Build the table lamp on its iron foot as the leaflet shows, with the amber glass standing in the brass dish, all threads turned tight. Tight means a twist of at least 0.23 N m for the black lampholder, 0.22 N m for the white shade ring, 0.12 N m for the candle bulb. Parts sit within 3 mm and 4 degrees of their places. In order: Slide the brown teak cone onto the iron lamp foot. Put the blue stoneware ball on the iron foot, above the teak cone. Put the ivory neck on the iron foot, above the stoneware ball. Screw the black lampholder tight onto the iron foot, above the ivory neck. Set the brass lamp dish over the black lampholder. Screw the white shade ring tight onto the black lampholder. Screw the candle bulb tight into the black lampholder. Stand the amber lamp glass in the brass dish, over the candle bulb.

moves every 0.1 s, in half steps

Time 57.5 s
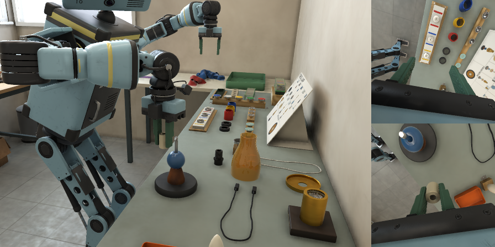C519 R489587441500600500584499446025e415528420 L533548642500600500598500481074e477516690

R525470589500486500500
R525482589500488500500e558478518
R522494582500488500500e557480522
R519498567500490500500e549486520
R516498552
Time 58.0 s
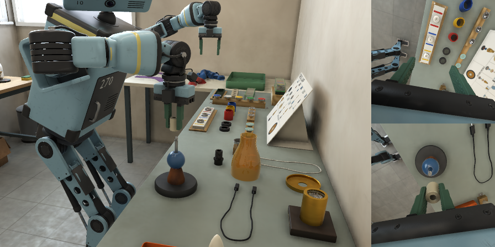C519 R496582465500600499590499457025e429523424 L533548642500600500598500481074e478517690

R511500535
R505500517
hold
hold
hold
R500514500
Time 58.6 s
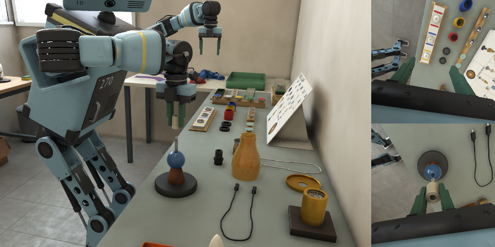C519 R497582468500600500590499457025e433523426 L533548642500600500598500481074e478517690

R500530498
R498532498
R500524500
R500518500
R500514500500498500500
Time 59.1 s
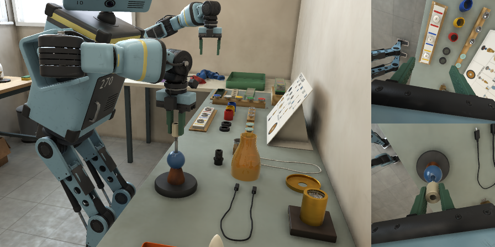C519 R497589468500600500590500457025e433526426 L533548642500600500598500481074e478517690

R500510500
R500510500
hold
hold
hold
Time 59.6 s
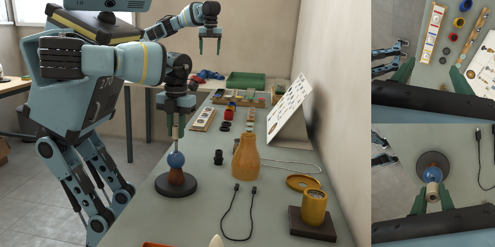C519 R497591468501600500591499458025e433527425 L534548642500600500598500481074e478517690

R498520498
R498540498
R500548498500502502500e508514502
R498544498e506510501
R498534498e504508501
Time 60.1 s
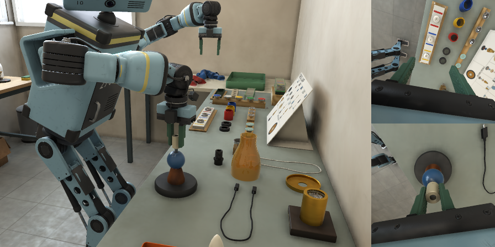C519 R497600468500600500590500457025e434530426 L534548642500600500598500481074e478517690

R498526498
R498514498500500500500
hold
hold
R500500500
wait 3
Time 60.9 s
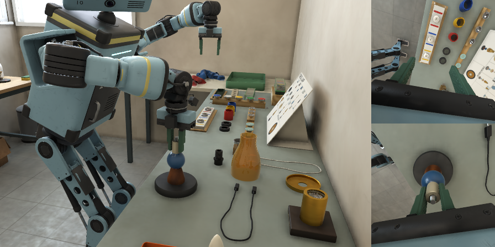C519 R497603468500600500590500457025e435531426 L533548642500600500598500481074e478517690

R500500500500500500530
hold
hold
hold
hold
hold
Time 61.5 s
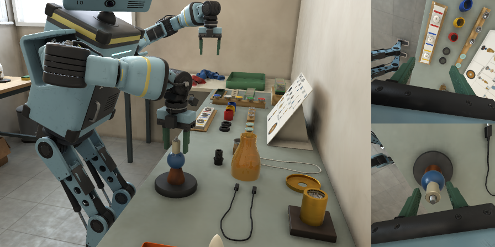C519 R497603468500600500590500457055e435531426 L533548642500600500598500481074e478517690

R500488500
R498458498
R505432505500498500500
R520430522500492500500
R538450544500484500500
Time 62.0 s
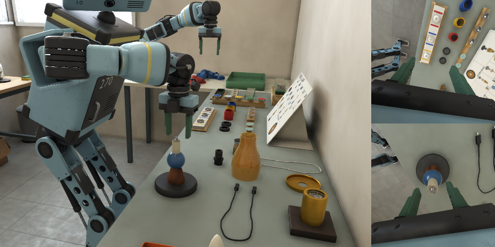C519 R500590471500600500592500461055e436527427 L533548642500600500598500481074e478517690

R554484564500478500500e569480542
R566510579500476500500
R569524581500474500500
R570528579500474500500
R568530579500476500500
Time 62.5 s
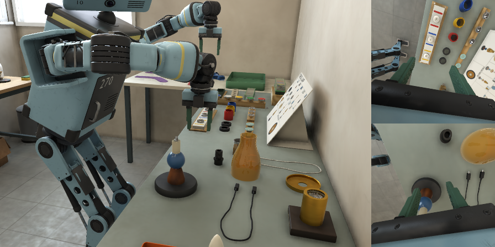C519 R518594492499600500598501483055e457526441 L533548642500600500598500481074e478517690

R568532579500476498500e570518575
R566536577500474498500e565518581
R560542567500476498500
R548548555500480498500
R535552540500484498500
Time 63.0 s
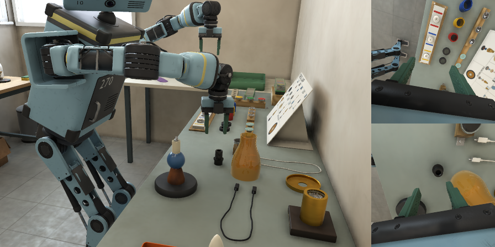C519 R533605509500600500600500504055e473533461 L534548642500600500598500481074e478517690

R522550523500488498500
R510538510
R504520503
R500506500500500500500
hold
hold
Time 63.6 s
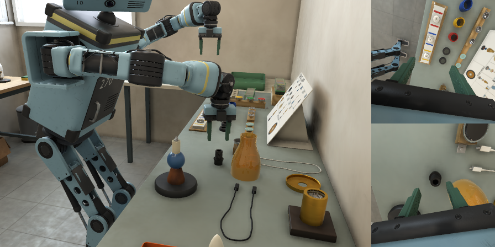C519 R535612512500600500600500508055e476538466 L533548642500600500598500481074e478517690

R505528495
R508554491e504526511
R505566495e504532513
R506556499e504530513
R502552498e502528511
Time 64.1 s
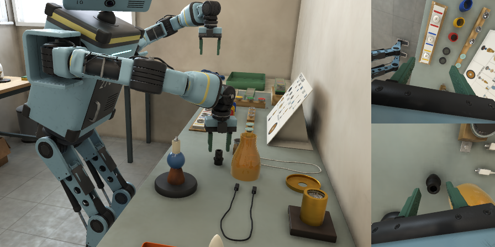C519 R536624511500600500600500508055e476545468 L534549642500600500598500481074e478517690

R502536498
R500518500
hold
R500502500
hold
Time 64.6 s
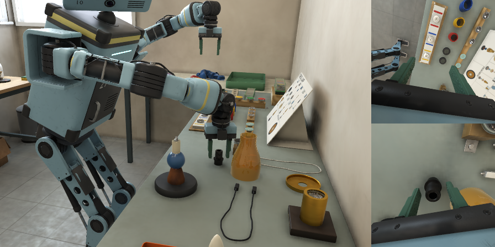C519 R536629510500600500600500508055e476547469 L533548642500600500598500481074e478517690

R500500500500500500460
R500498500500500500460
R500498500500500500460
R500500500500500500460
hold
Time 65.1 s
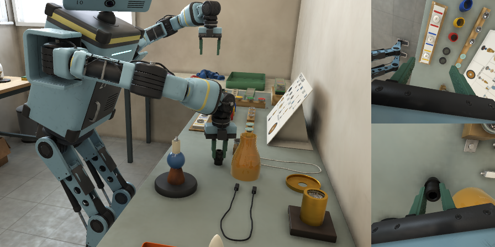C519 R536629510500600500600500508027e476547469 L533548642500600500598500481074e478517690

hold
R500496500500498500500
R500472500500490500500
R498440498500480500500
R495414495500460500500
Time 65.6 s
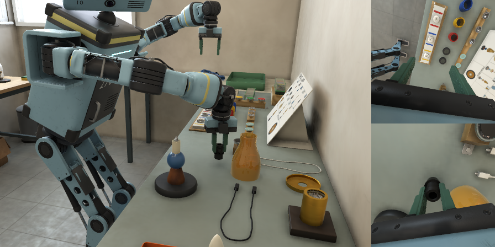C519 R536620510500600500598500519027e476544468 L534548642500600500598500481074e478517690

R486402487500442500500e488442469
R473394472500428500500e477436453
R458392453500420500500e462438435
R440406435500418502500e446450422
R428420422500418500500e432460413
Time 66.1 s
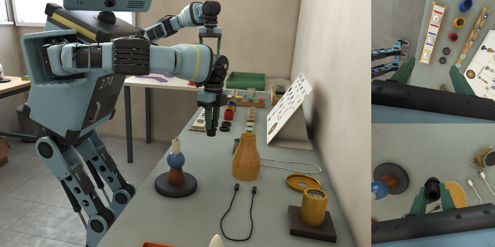C519 R526593499501600500563500578027e468529453 L534548642500600499598500481074e478517690

R421438415500418502500e422472413
R420446412500418502500e415478418
R425450418500424500500
R430456423500430502500
R438462432500440502500
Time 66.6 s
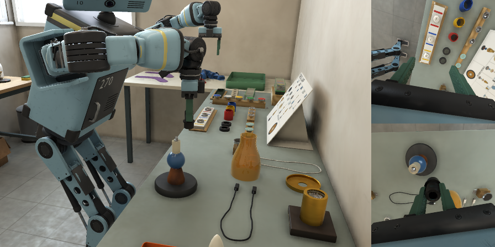C519 R507580479501600500503499600027e445524433 L533548642500600500598500481074e478517690

R446468442500448502500
R458474455500464500500
R470480465500480500500
R484490480
hold
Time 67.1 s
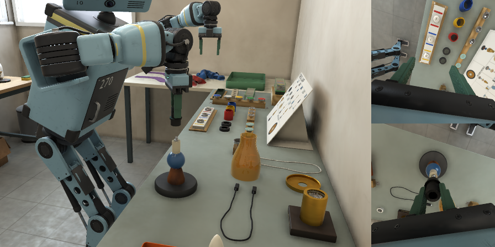C519 R497574468500600501475499597027e433524426 L533548642500600500598500481074e478517690

R500500500
Re502492502
hold
hold
hold
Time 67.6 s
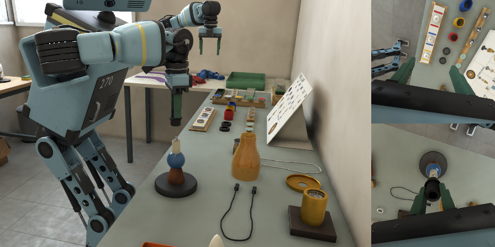C519 R497574468500600501475499597027e432523426 L533548642500600500598500481074e478517690

hold
R502520502
R504542503
R502544502
R502534500
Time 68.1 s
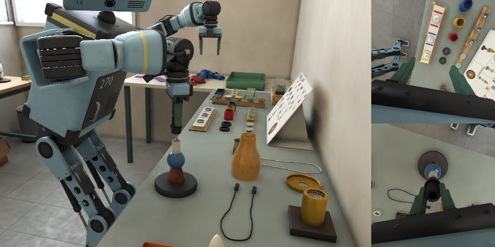C519 R497582469500600501475499597027e433526426 L534548642500600500598500481074e478517690

R500524500
R500516500
R500514500
R500512500
R500508500
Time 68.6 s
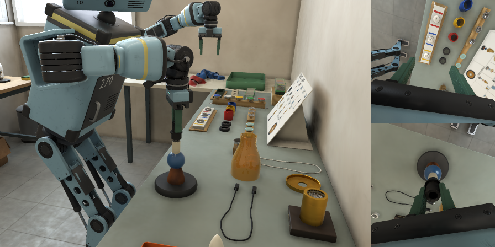C519 R498586469500600501475500597027e433528425 L533548642500600500598500481074e478517690

hold
hold
hold
R500502500500548500500e498492500
R500502498500596500500
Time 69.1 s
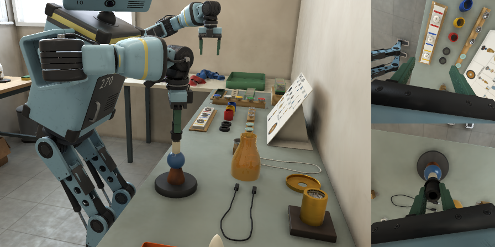C519 R498586469500600500498500600027e434527426 L533549642500600500598500481074e478517690

R500502498500614500500
R498502500500616500500e498496500
R498502500500618500500
R498502500500618500500
R498502500500616500500e498494500
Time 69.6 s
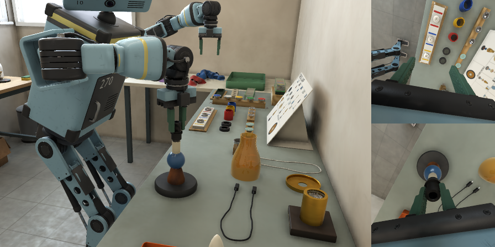C519 R497586468500600500588500548027e433527426 L534548642500600500598500481074e478517690

R500502500500616500500
R500502500502616500500
R500502500502618500500e498496500
R500502500500616500500
R500502500500616500500
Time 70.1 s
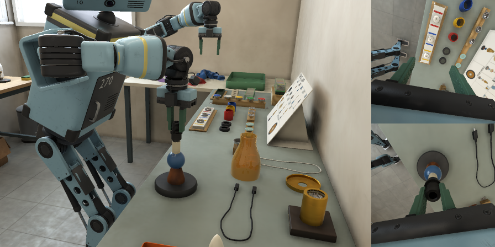C519 R497586468500600499584500446027e433525426 L533548642500600500598500481074e478517690

R500502500502616500500e498494500
R500502500502618500500
R500502500502618500500
R502502500502618500500e498494500
R502502500502616500500
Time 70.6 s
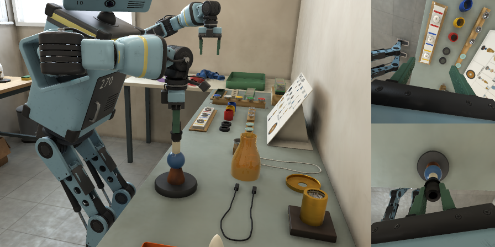C519 R497586469500600500492500400027e433524426 L533548642500600500598500481074e478517690

R502502500500616500500
R502502500500616500500e500496500
R502502498502618500500
R502502498500618500500e498494500
R500502498500618500500
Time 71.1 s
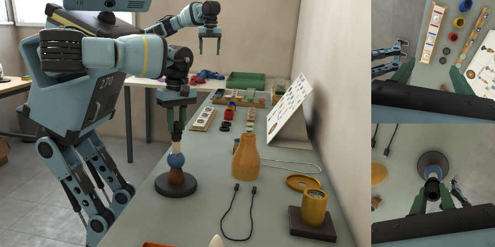C519 R497586469500600500408500460027e434523426 L533548642500600500598500481074e478517690

R500502498500616500500e498492500
R500502498500618500500
R500502498500616500500
R500502498500608500500e500496500
R500502498500570500500
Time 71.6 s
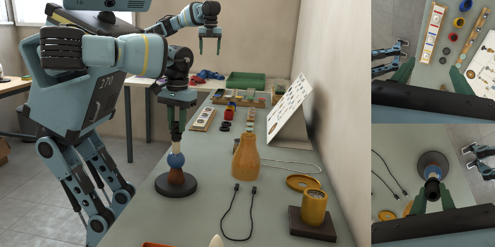C519 R498586469500600500418500557027e434522427 L533548642500600500598500481074e478517690

hold
hold
hold
R498502498500498500510
R498502498500490500509
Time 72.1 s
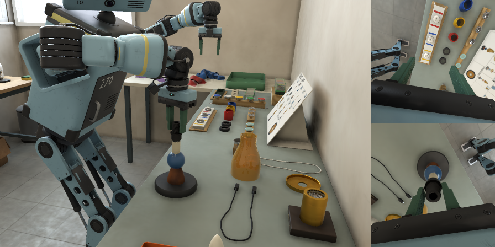C519 R497587468500600500420500560037e434522427 L533548642500600500598500481074e478517690

R500502500500452500500
R500500500500410498500e498500498
R500500500500388498500
R500498500500384500500
R500500500500386500500e502502500
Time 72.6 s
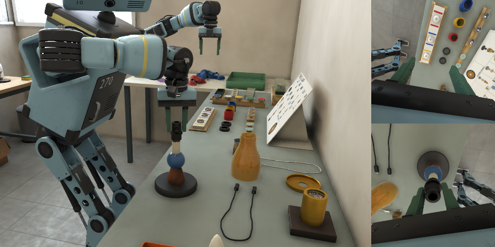C519 R497587468500600500403500478036e433523426 L533548642500600500598500481074e478517690

R500500500500386500500
R500500500500386500500
R500500500500384500500e498506498
R500500500500386500500
R500500500500384500500
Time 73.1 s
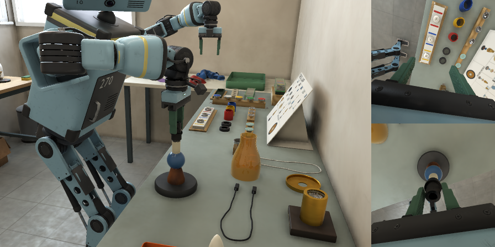C519 R497587469500600500462500408036e433524426 L533548642500600500598500481074e478517690

R500502500500384500500e502502500
R500500500500380498500
R500498500500380498500
R500500500498380500500e502502500
R502500500498378500500
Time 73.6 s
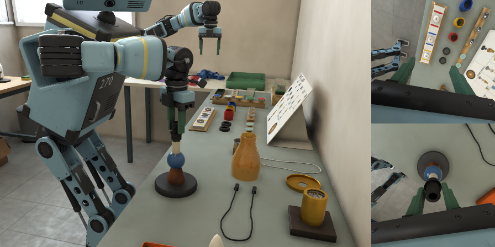C519 R497587468500600500573500431036e433525426 L533548642500600500598500481074e478517690

R502500500500378500500
R500500500500380500500e502506500
R498500500500380500500
R500500500500378500500e500498500
R500502500500378500500
